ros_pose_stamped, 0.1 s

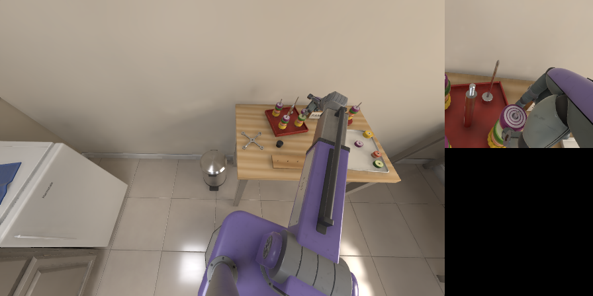R 796 -7 147, 5 27 -96, 99 -17 0, 14, tips 16 23 122, 15 71 123, 7 33 76, -8 29 69, -17 31 61. Base. Camera 20 196 810, 49 19 -85, 36 -93 0
pose: {position: {x: 0.7958, y: -0.0070, z: 0.1472}, orientation: {x: -0.757, y: -0.639, z: -0.107, w: 0.089}}
gripper: {position: 0.0141}
thumb: {thumb_x: 0.0160, thumb_y: 0.0231, thumb_z: 0.1218}
index: {index_x: 0.0152, index_y: 0.0712, index_z: 0.1228}
middle: {middle_x: 0.0067, middle_y: 0.0331, middle_z: 0.0756}
ring: {ring_x: -0.0079, ring_y: 0.0291, ring_z: 0.0688}
little: {little_x: -0.0169, little_y: 0.0308, little_z: 0.0611}
base: {forward: 0.0000, left: 0.0000, turn_left: 0.000}

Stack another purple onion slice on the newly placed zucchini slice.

pose: {position: {x: 0.7953, y: -0.0070, z: 0.1255}, orientation: {x: -0.757, y: -0.639, z: -0.107, w: 0.089}}
gripper: {position: 0.0000}
thumb: {thumb_x: 0.0169, thumb_y: 0.0302, thumb_z: 0.1200}
index: {index_x: 0.0159, index_y: 0.0654, index_z: 0.1220}
middle: {middle_x: 0.0066, middle_y: 0.0330, middle_z: 0.0754}
ring: {ring_x: -0.0082, ring_y: 0.0291, ring_z: 0.0666}
little: {little_x: -0.0162, little_y: 0.0309, little_z: 0.0621}
